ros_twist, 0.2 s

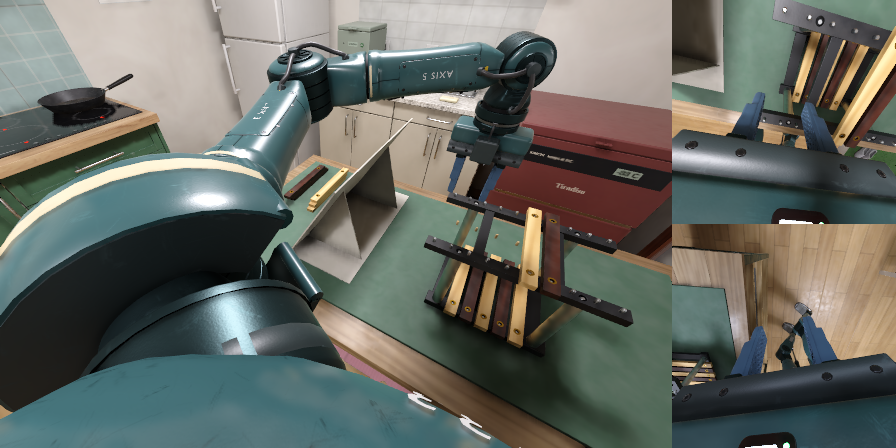R 388 -391 322, 0 1 -100, -73 -68 0, 46. L 505 280 277, 1 0 -100, 44 -90 0, 46. Base. Head 57 43. Camera 74 70 569, 40 62 -68, 84 -54 0

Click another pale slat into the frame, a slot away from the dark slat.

right_twist: {linear: {x: 0.000, y: 0.000, z: 0.000}, angular: {x: 0.00, y: 0.00, z: 0.00}}
right_gripper: {position: 0.046}
left_twist: {linear: {x: -0.129, y: 0.226, z: 0.066}, angular: {x: -0.02, y: 0.03, z: -0.04}}
left_gripper: {position: 0.046}
cmd_vel: {linear: {x: 0.000, y: 0.000}, angular: {z: 0.00}}
head: {pan: 0.00, tilt: 0.00}
